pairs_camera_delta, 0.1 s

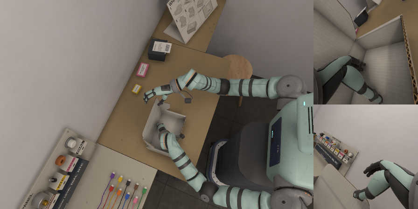R -18 -9 923, -45 61 66, -89 -21 -41, 52, tips 13 7 104, 18 72 105, 3 72 106. L 42 159 1162, 11 39 91, 45 80 -40, 81, tips 13 10 103, 17 -89 104, -1 -82 107. Base. Camera 1977, -8 -37 -93

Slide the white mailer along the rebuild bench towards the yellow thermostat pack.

R: position x=+0 y=+0 z=+1 rotation rx=+0.0 ry=+0.0 rz=+0.0 grip=+1 thumb thumb_x=+0 thumb_y=+0 thumb_z=+0 index index_x=+0 index_y=-1 index_z=+0 middle middle_x=+0 middle_y=+0 middle_z=+0 | L: position x=+1 y=+5 z=-2 rotation rx=+0.5 ry=+1.3 rz=+3.5 thumb thumb_x=+0 thumb_y=+0 thumb_z=+0 index index_x=+1 index_y=+1 index_z=+0 middle middle_x=+4 middle_y=-8 middle_z=-2 | base forward=+0 left=+0 turn_left=+0.0
